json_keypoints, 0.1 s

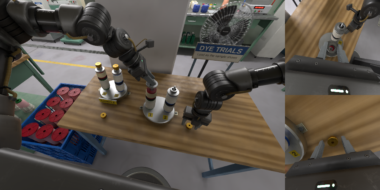R 427 -183 24, 0 0 -100, -20 -98 0, 56. L 499 40 239, 15 -59 -79, -97 -25 0, 31. Base. Head 11 49. Camera 127 15 559, 65 12 -75, 19 -98 0
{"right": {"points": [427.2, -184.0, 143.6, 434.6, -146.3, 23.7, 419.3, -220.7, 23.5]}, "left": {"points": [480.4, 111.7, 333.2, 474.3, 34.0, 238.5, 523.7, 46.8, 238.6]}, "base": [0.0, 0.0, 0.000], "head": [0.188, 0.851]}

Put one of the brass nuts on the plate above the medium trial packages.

{"right": {"points": [426.8, -183.8, 136.4, 430.1, -165.9, 16.4, 423.1, -201.2, 16.3]}, "left": {"points": [480.3, 111.5, 315.6, 489.1, 37.6, 220.9, 508.7, 42.7, 221.0]}, "base": [0.0, 0.0, 0.001]}
